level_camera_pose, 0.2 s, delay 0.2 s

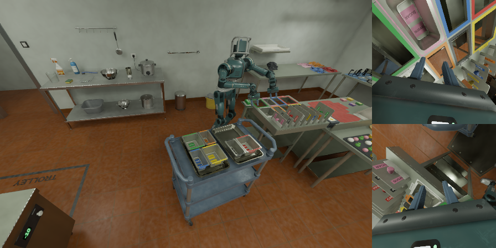R 764 837 1341, 36 91 -20, -79 42 46, 42. L 1063 856 1536, 36 91 -21, 78 -42 -46, 42. Base. Camera 1882, 2 64 76, 100 -3 0
R691709585536591480421542546042 L766714634536591479578458454042 B500500500

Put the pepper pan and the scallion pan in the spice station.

R691709585537591480422542546042 B500485466
